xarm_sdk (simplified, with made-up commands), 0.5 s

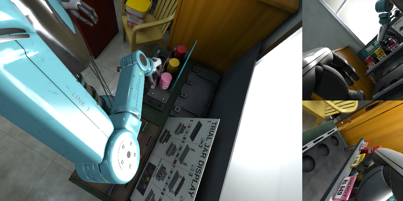R 339 -259 1027, 15 -31 -94, 90 43 0, 38, tips 14 10 124, 15 82 125, 6 44 66. L 246 141 1080, 42 -52 -75, -48 57 -67, 22, tips 15 -28 125, 21 -65 125, 4 -65 126. Base. Camera 85 -481 1578, 27 24 -93, 79 -61 7
right.set_servo_cartesian([339.4, -259.3, 1027.1, -179.8, 19.9, 115.8])
right.set_gripper_position(338)
right.move_thumb(14.3, 9.8, 124.4)
right.move_index(15.1, 82.2, 125.4)
right.move_middle(6.3, 43.8, 66.5)
left.set_servo_cartesian([245.9, 140.9, 1079.5, -138.2, -0.1, -140.5])
left.set_gripper_position(192)
left.move_thumb(14.8, -28.2, 124.7)
left.move_index(20.9, -65.0, 125.5)
left.move_middle(4.0, -64.9, 125.7)
base.move(0.0, 0.0, 0.0)

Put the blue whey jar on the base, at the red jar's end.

right.set_servo_cartesian([340.3, -258.7, 1036.2, -179.9, 19.9, 115.8])
right.set_gripper_position(373)
right.move_thumb(15.3, 7.8, 124.4)
right.move_index(15.2, 86.2, 125.4)
right.move_middle(6.3, 43.7, 73.5)
left.move_thumb(14.9, -28.6, 124.7)
left.move_index(20.8, -64.2, 125.5)
